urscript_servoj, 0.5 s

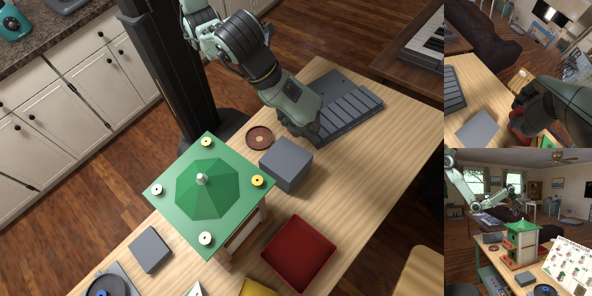R joints 31 24 101 20 -100 -28, 604 -215 376, -12 4 -99, 99 11 -11, 16, tips 19 39 148, 31 73 150, 8 76 150, -13 52 67. Torso joints 826. Base. Camera 770 -559 915, -43 31 -85, 78 60 -18
servoj([0.5366, 0.4149, 1.7612, 0.3500, -1.7450, -0.4891])
rq_move(220)
set_thumb([0.019, 0.039, 0.148])
set_index([0.031, 0.073, 0.150])
set_middle([0.008, 0.076, 0.150])
set_ring([-0.013, 0.052, 0.067])
set_torso([0.826])
set_base([0.000, 0.000, 0.0000])

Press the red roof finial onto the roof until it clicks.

servoj([0.7922, 0.5743, 1.6482, 0.4917, -1.8758, -0.7293])
rq_move(253)
set_thumb([0.020, 0.054, 0.144])
set_index([0.030, 0.066, 0.148])
set_middle([0.008, 0.067, 0.147])
set_base([0.000, 0.000, -0.0003])
